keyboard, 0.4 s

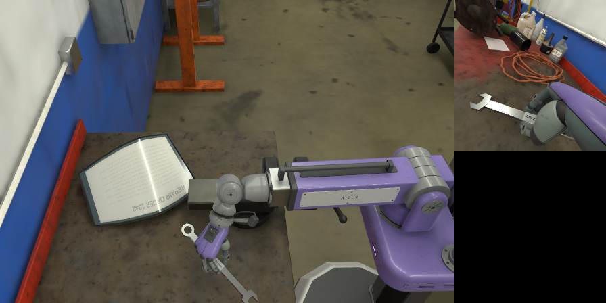R -27 1057 559, 18 98 -10, -68 5 -73, 14, tips 16 32 122, 23 62 123, 7 60 122, -8 29 64, -17 31 57. Camera 1165, 0 73 68, 100 1 0

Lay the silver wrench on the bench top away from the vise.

> d1 f43 s4 j1 x13
